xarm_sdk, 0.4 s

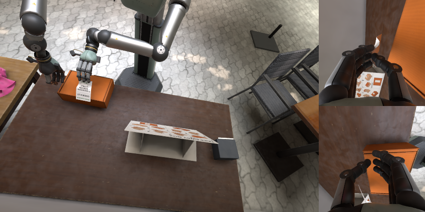R 698 -202 150, 10 2 -99, -97 -22 -11, 3, tips 0 -11 145, 23 10 147, 0 10 146, -23 9 146. L 648 -48 206, 86 20 -47, -45 -13 -88, 0, tips 0 7 144, 23 -3 145, 0 -7 147, -23 -4 145. Base. Camera 999 395 883, -49 -4 -87, -36 92 16
right.set_servo_cartesian([698.2, -201.7, 149.9, -174.0, -0.4, -77.1])
right.set_gripper_position(22)
right.move_thumb(0.0, -11.1, 144.6)
right.move_index(23.0, 9.9, 146.6)
right.move_middle(0.0, 9.9, 146.5)
right.move_ring(-23.0, 9.5, 146.3)
left.set_servo_cartesian([647.6, -47.9, 206.5, -118.1, -1.4, -76.2])
left.set_gripper_position(0)
left.move_thumb(0.0, 7.0, 144.3)
left.move_index(23.0, -3.3, 145.2)
left.move_middle(0.0, -6.8, 147.1)
left.move_ring(-23.0, -3.6, 145.3)
base.move(0.0, 0.0, 0.0)

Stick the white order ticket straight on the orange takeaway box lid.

right.set_servo_cartesian([698.2, -202.2, 149.9, -174.0, -0.4, -77.1])
right.set_gripper_position(26)
right.move_thumb(0.0, -11.6, 144.8)
right.move_index(23.0, 9.8, 146.2)
right.move_middle(0.0, 10.3, 146.6)
right.move_ring(-23.0, 9.8, 146.4)
left.set_servo_cartesian([630.5, -95.2, 173.7, -119.4, -0.6, -78.1])
left.move_thumb(0.0, 3.7, 142.5)
left.move_index(23.0, -3.7, 145.1)
left.move_middle(0.0, 0.2, 144.0)
left.move_ring(-23.0, -4.0, 145.1)
base.move(0.0, -0.1, 0.0)
